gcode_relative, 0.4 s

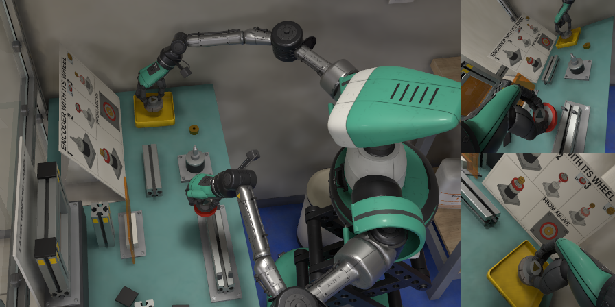R 661 -407 65, 0 0 -100, 91 42 0, 24, tips 15 26 124, 24 65 126, 6 64 125, -10 42 60, -21 40 54. L 469 49 163, 0 0 -100, -86 50 0, 24, tips 16 -26 125, 24 -65 126, 6 -65 126, -10 -42 58, -21 -41 53. Base. Camera 437 942 1502, -2 -62 -78, -100 -2 4

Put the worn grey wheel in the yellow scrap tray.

T1 G91 G1 X0.2 Y0.1 Z-27.7 A0.0 B0.0 C0.0 S8.6
T1 M100 (thumb) -0.3 -2.3 0.5
T2 G91 G1 X0.0 Y0.0 Z0.0 A0.0 B0.0 C0.0 S9.5
T2 M100 (thumb) -0.9 4.5 0.4
T2 M100 (index) 0.5 -1.3 0.1
T2 M100 (middle) 0.0 -1.9 0.5
T2 M100 (ring) 0.0 0.2 1.2
T2 M100 (little) -0.8 0.6 1.0
